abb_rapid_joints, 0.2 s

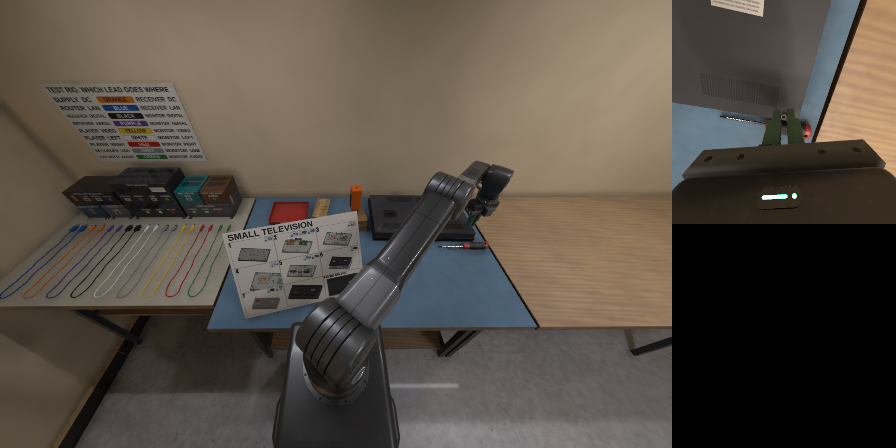R joints 43 82 14 0 84 -57, 586 -571 88, 0 1 -100, 25 -97 -1, 8. Torso joints 513. Base. Head 0 45. Camera -86 -4 757, 71 0 -71, 0 -100 0
MoveAbsJ [42.6,82.1,14.0,0.2,84.1,-57.0], vmax, fine, tool0;
g_MoveTo 8.0;
Set_torso [512.7];
Set_base [0.0,0.0,0.0];
Set_head [0.1,45.0];

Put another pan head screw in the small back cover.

MoveAbsJ [43.3,83.4,11.9,0.2,84.4,-57.4], vmax, fine, tool0;
g_MoveTo 0.1;
Set_base [0.0,-0.2,0.0];
